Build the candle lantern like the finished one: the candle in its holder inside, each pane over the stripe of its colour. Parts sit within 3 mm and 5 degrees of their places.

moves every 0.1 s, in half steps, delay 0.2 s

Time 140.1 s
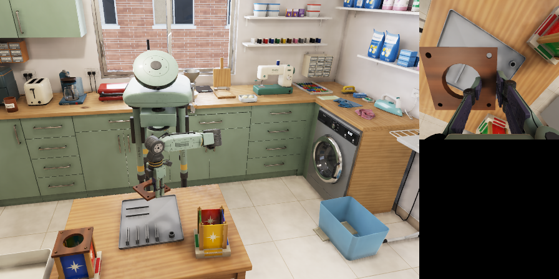C526 R444710542500600500570500429027e507669603

R592496464499468499500e510500522
R594500464500468497500e508502518
R597500464500468497500e505500512
R596500463500468500500e503502506
R594500461499468499500e501502501
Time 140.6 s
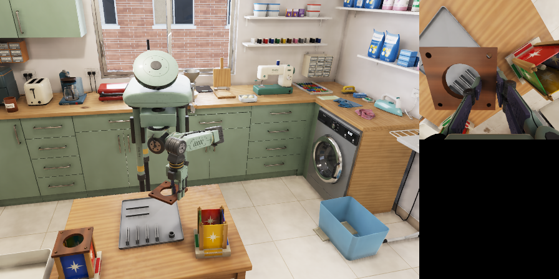C526 R466707534500600500587500451027e509668610

R596500463499468499500e498502496
R596500463499468499500e495500490
R596500463499468499500e493502483
R594500461499468499500e490500475
R590504463499468499500e487502469
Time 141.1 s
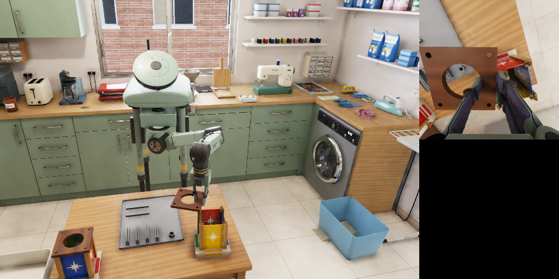C526 R496707523499600500598501483027e509669609

R582506466500472497500e484504467
R564508474500478497500e486506474
R546512482499484499500e492508479
R524514489499492499500e497508489
R508512494
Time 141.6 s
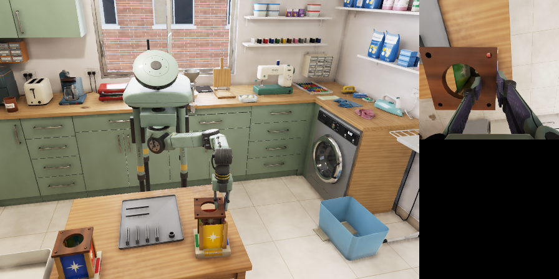C526 R517709514500600500600500508027e506669601

R500506497
hold
R500500500
hold
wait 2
R500500500
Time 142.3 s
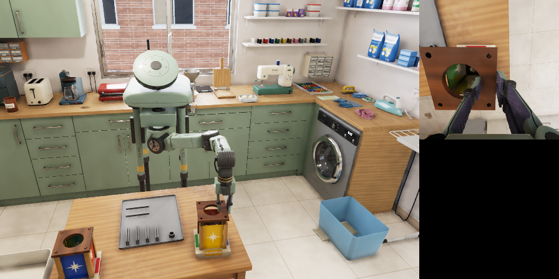C526 R519711513500600500599500510027e505671600

R501502501
R503506500500498503500
R501508499
R500510500
R499510501
R500508500
R500508500
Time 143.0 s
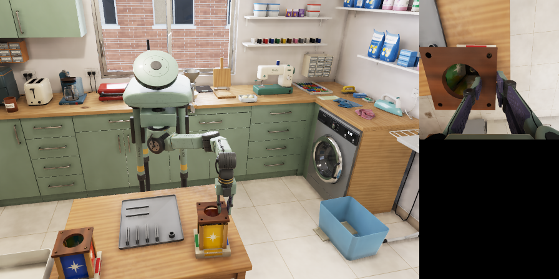C526 R520713513499600500599501511027e506672600

R500510500
R500510500
R500510500
R500508500
R500504500
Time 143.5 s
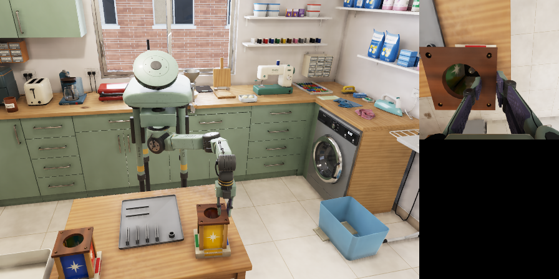C526 R520715513499600500599501511027e506674600

hold
hold
R500502500500500500516
hold
hold
hold
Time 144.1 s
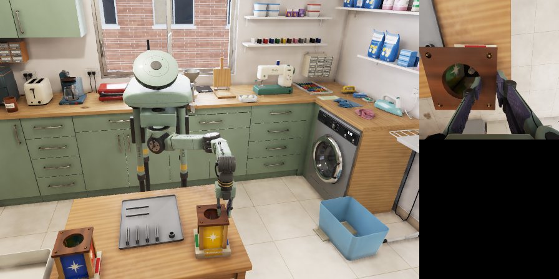C526 R520717513500600500599500511030e507674601

hold
hold
R500496500
R500488500
R500476500
R499464501
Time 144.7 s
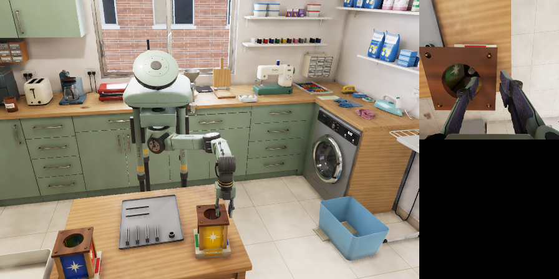C526 R520716513499600500599501511044e507674601

R499448501500500500537e487468494
R500430500
R500424500
R499430499
R499442499
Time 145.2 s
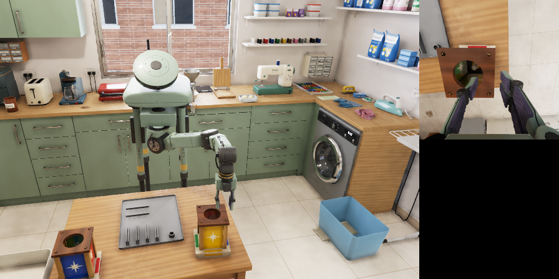C526 R520704513499600500599501511047e504668599

R500458500
R500478500
R500492500
R500498500
hold
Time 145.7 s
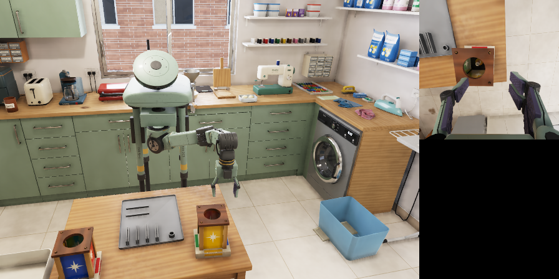C526 R519690513499600500599501511080e498662595

hold
hold
hold
hold
hold
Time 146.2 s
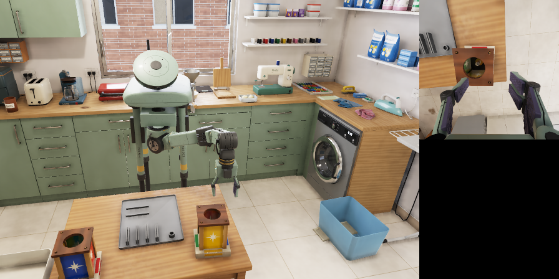C526 R519690513499600500599501511080e498662595

hold
hold
hold
hold
hold
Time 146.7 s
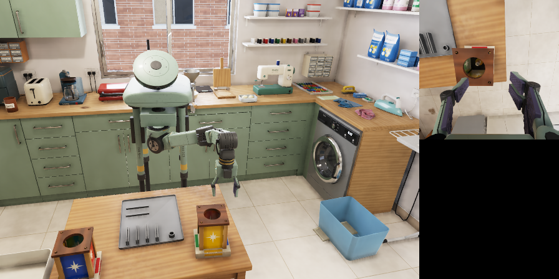C526 R519690513499600500599501511080e498662595

done
